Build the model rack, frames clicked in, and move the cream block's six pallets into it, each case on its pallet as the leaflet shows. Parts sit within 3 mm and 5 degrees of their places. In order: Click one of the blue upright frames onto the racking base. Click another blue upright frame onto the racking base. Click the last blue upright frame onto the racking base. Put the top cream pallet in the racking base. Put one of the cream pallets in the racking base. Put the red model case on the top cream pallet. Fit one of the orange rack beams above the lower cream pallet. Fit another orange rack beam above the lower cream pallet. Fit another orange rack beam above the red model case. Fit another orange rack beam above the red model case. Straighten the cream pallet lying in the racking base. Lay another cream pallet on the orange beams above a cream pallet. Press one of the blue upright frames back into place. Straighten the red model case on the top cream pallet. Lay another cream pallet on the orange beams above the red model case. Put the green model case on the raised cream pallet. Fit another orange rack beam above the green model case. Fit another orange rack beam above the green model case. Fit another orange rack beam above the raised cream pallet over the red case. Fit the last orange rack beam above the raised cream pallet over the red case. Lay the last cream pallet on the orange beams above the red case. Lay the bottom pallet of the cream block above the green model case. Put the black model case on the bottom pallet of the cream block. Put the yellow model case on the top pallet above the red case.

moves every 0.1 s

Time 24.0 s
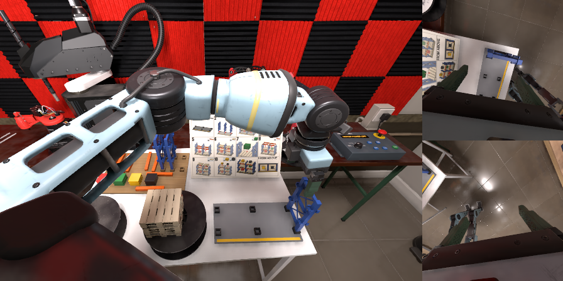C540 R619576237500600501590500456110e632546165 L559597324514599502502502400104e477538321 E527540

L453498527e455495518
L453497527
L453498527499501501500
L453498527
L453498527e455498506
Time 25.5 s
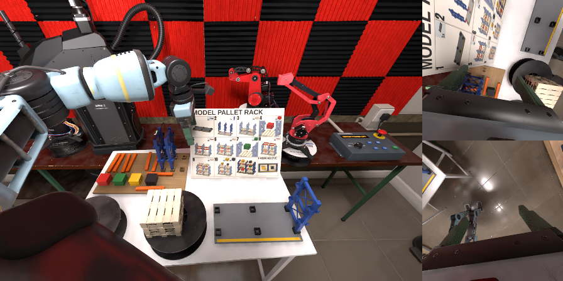C540 R619576238500600501590500456110e633546164 L481593368513599501500501400104e411539324 E527540

L453498528e480500492
L454498527e484498493
L456499525
L465507520
L476515515500501500500
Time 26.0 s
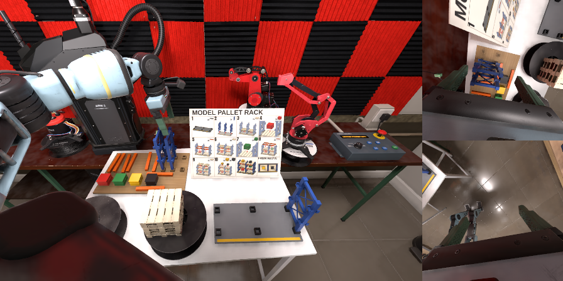C540 R619577238500600501590500456110e633546165 L459595381513599500500500400104e403541320 E527540

L487517508
L495514503
L500507500
L500503500
hold
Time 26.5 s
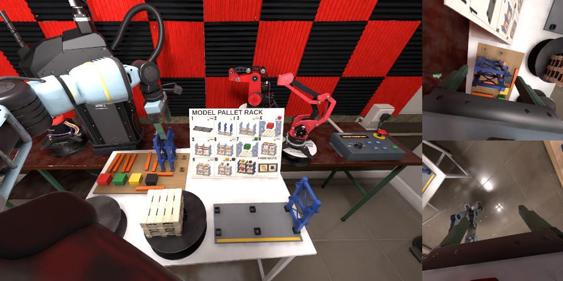C540 R619577238500600501590500456110e633546165 L457600382513599500499500400104e402543320 E527540

L500500500
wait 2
L500507500
L500515500500499501500
L500520500
L500519500
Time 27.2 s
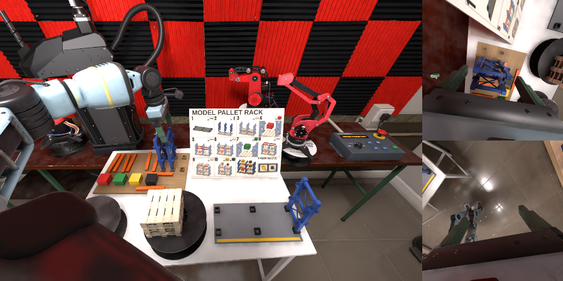C540 R619577238500600501590500456110e633546165 L457605382512599500500500400104e402545321 E527540

L500515501
L500511500
L500506500501500500500
hold
hold
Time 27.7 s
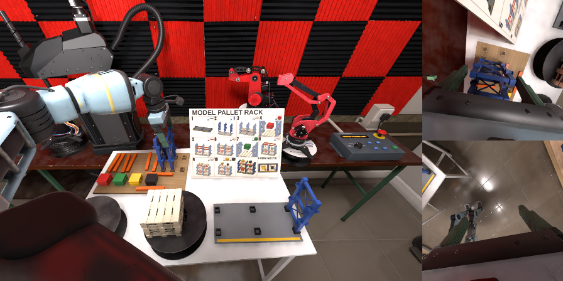C540 R619577238500600501590500456110e633546165 L457610382512599501500501400104e402547321 E527540

L500500500500500500476
hold
hold
hold
hold
hold
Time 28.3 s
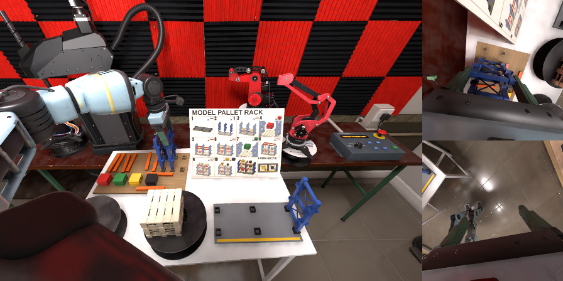C540 R619577238500600501590500456110e633546165 L457610382512599501500501400087e402547321 E527540

L500489500e500492500
L500478499500500500490
L503471495
L508471488
L516475477
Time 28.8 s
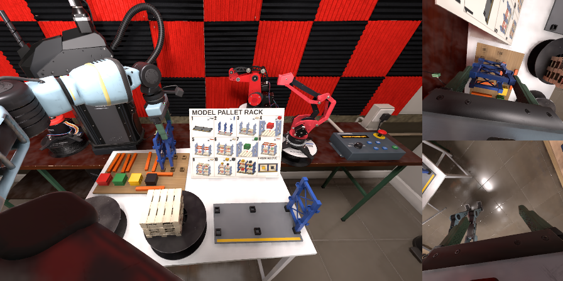C540 R619576237500600501590500456110e633546165 L458599380512599501500501400087e401542320 E527540

L523481466
L528484459e494493496
L530485458e498492498
L534490461e507493503
L540495465e515493507
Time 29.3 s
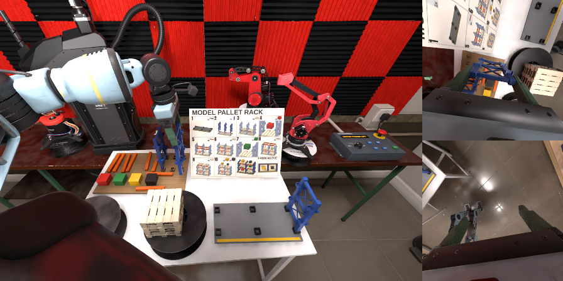C540 R619576238500600501590500456110e633546165 L474591360512599502500502400087e400539319 E527540

L544500468e522494510
L545501470499499500500e526495511
L545502470e531497512
L545502470e533496511
L545502471e536496510
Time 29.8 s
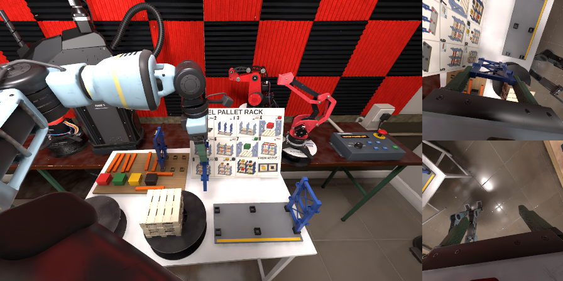C540 R619576237500600501590500456110e633545165 L498591343512599501501501400087e415536325 E527540

L546501471e537494508
L545503470
L545502471
L545502471500499499500
L544502472e543497500
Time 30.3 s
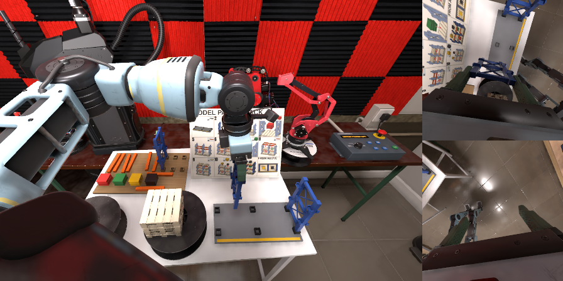C540 R619577238500600501590500456110e633546165 L523593327512599502502501400087e438534329 E527540

L540503474e542495497
L533506478500500500500
L523510485
L513516491
L506517496
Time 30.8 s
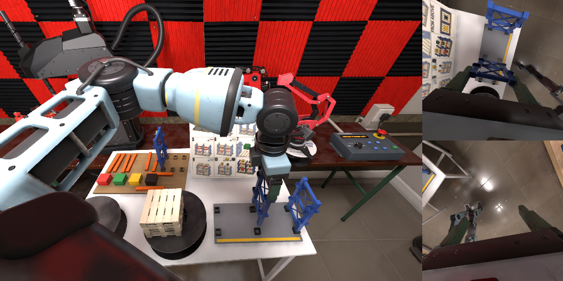C540 R619577238500600501590500456110e632546165 L538598317513599502502501400087e454535327 E527540

L502518499
L501516500
L500513500
L499507500
L499502500
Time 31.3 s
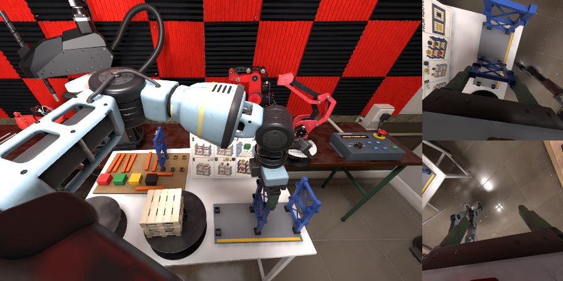C540 R619577238500600501590500456110e633546165 L539605316513599502502501400087e455540328 E527540

L500500500
hold
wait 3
L500501499501500500500
L500502499
L500503499
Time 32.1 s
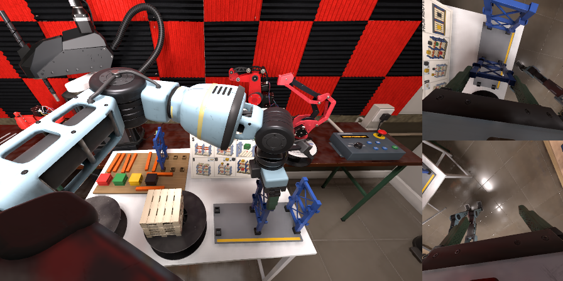C540 R619577238500600501590500456110e633546165 L539606316513599503502502400087e456540328 E527540

L500503500
L500504500
L500505500
L500506500
L500506500
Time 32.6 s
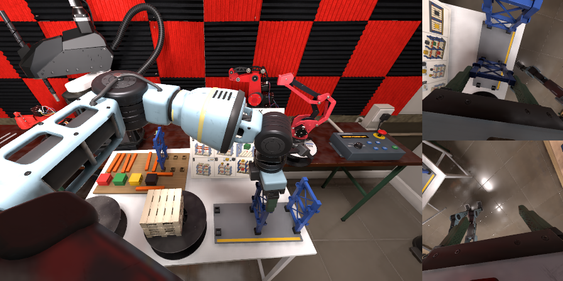C540 R619577238500600501590500456110e633546165 L539609316513599502502502400087e456541328 E527540

L500506500
L500506500
L500506500
L500508500
L500510500
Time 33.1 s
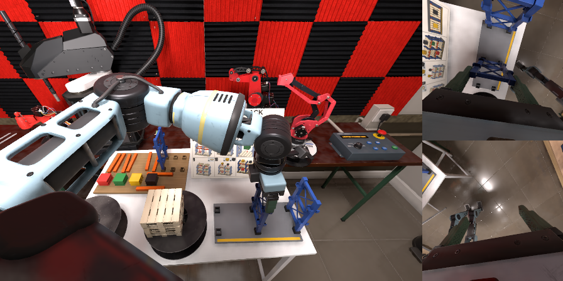C540 R619577238500600501590500456110e633546165 L539610316513599503502502400087e456542328 E527540

L500513501
L500514500e502503500
L501500501500500500500
L500500500
hold
